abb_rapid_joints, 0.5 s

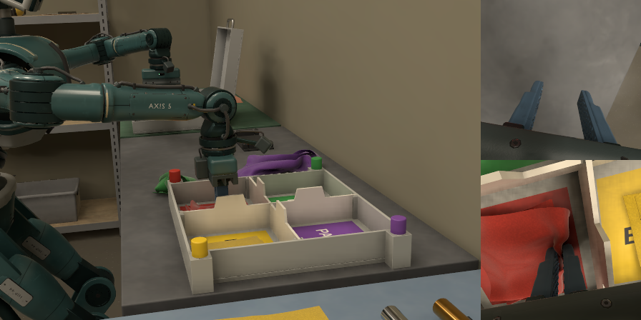R joints 97 73 -103 85 93 -83 11, 459 -477 29, 1 1 -100, 1 -100 -1, 8. L joints 98 60 -87 116 99 -98 -33, 398 248 119, -1 0 -100, -100 0 1, 44. Torso joints 307. Base. Camera 310 -1492 401, 18 95 -25, 98 -19 -4
T_ROB_R: MoveAbsJ [96.6,72.7,-103.1,84.7,92.9,-82.6,11.1], vmax, fine, tool0;
T_ROB_R: g_MoveTo 7.9;
T_ROB_L: MoveAbsJ [98.2,59.5,-87.1,115.9,98.8,-97.6,-32.9], vmax, fine, tool0;
T_ROB_L: g_MoveTo 43.7;
Set_torso [306.5];
Set_base [0.0,0.0,0.0];

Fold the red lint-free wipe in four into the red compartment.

T_ROB_R: MoveAbsJ [96.4,73.0,-103.0,84.6,92.8,-82.4,10.7], vmax, fine, tool0;
T_ROB_R: g_MoveTo 22.0;
Set_base [0.0,0.1,0.0];
